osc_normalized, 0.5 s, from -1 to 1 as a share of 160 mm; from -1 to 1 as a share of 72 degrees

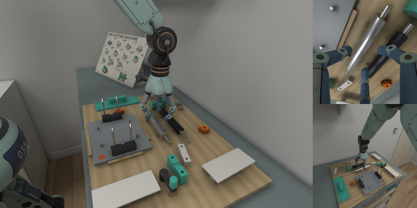R 530 -54 917, 0 0 -100, 100 0 0, 57, tips 0 -37 147, 32 18 147, -31 18 147. Base. Camera 308 -504 1237, 37 79 -49, 91 -41 3

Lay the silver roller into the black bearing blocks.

[-0.004, -0.001, -0.209, 0.000, 0.000, 0.000, 0.21, 0.000, 0.000, 0.000, 0.000, 0.000, 0.000, 0.000, 0.000, 0.000, 0.000, 0.000, 0.000]
